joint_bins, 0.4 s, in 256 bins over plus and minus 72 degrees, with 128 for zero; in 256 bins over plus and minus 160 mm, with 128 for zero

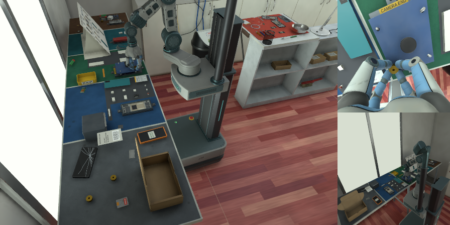R joints 65 -61 -2 138 0 44 154, 378 -170 54, 0 0 -100, -93 -37 0, 19, tips 0 -19 157, 18 0 157, 0 19 157, -19 0 156. Torso joints 580. Base. Camera 587 1129 933, -23 -66 -71, -95 33 0

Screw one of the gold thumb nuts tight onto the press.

126 130 127 129 128 128 141 6 128 128 128 128 128 128 128 129 128 128 128 128 128 128 128 128
